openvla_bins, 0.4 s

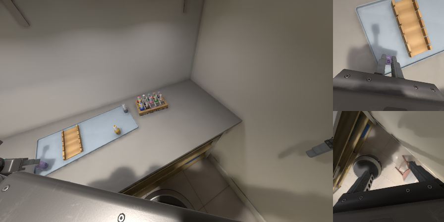R 565 156 380, 0 67 74, 98 13 -12, 110. L -621 236 518, -1 28 96, 100 -3 2, 16. Base. Head 10 48. Camera 614, 0 -67 -74

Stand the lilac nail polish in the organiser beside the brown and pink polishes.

128 128 128 128 128 128 255 129 117 116 128 128 128 0 128 128 128 128 128
